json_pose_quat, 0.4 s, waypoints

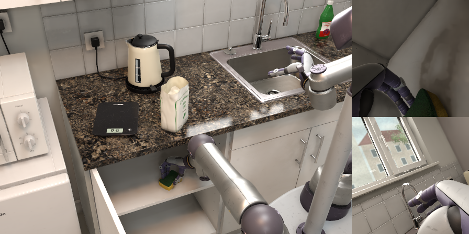R 354 -249 1185, 95 1 -32, 14 -92 37, 106, tips 16 -12 136, 28 115 137, 6 116 138, -18 116 134. L 653 21 554, 13 36 -93, -98 -9 -17, 42, tips 16 -16 138, 25 -75 138, 6 -74 138, -13 -68 134. Camera -339 818 1826, 62 -52 -59, -64 -77 1
{"right": {"position": [0.354, -0.249, 1.185], "rotation": [0.112, 0.794, 0.168, 0.573], "gripper": 0.106, "thumb": [0.016, -0.012, 0.136], "index": [0.028, 0.115, 0.137], "middle": [0.006, 0.116, 0.138], "ring": [-0.018, 0.116, 0.134]}, "left": {"position": [0.653, 0.021, 0.554], "rotation": [0.180, -0.734, 0.651, 0.070], "gripper": 0.042, "thumb": [0.016, -0.016, 0.138], "index": [0.025, -0.075, 0.138], "middle": [0.006, -0.074, 0.138], "ring": [-0.013, -0.068, 0.134]}}

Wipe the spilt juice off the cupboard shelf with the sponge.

{"left": {"position": [0.711, 0.024, 0.552], "rotation": [0.181, -0.734, 0.651, 0.068], "gripper": 0.026, "thumb": [0.017, -0.024, 0.137], "index": [0.025, -0.071, 0.137], "middle": [0.005, -0.071, 0.138], "ring": [-0.013, -0.066, 0.133]}}
